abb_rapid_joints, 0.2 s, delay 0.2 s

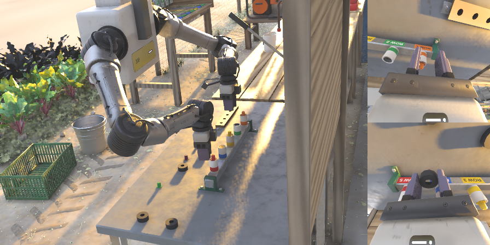R joints 46 48 -79 121 54 -85 64, 365 -194 78, 0 0 -100, -13 99 0, 37. L joints 50 39 -76 122 58 -95 75, 381 136 129, 0 0 -100, 4 100 0, 33. Torso joints 423. Camera 855 -1532 837, -35 85 -40, 94 33 -12
T_ROB_R: MoveAbsJ [45.8,48.1,-79.0,121.2,53.5,-85.5,64.2], vmax, fine, tool0;
T_ROB_R: g_MoveTo 37.1;
T_ROB_L: MoveAbsJ [50.2,39.1,-75.6,121.8,57.9,-95.5,74.7], vmax, fine, tool0;
T_ROB_L: g_MoveTo 33.1;
Set_torso [423.3];

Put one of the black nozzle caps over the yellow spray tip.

T_ROB_R: MoveAbsJ [58.8,41.9,-84.4,121.6,62.2,-88.7,24.3], vmax, fine, tool0;
T_ROB_R: g_MoveTo 26.2;
T_ROB_L: MoveAbsJ [40.5,46.5,-81.7,133.0,46.4,-91.8,80.7], vmax, fine, tool0;
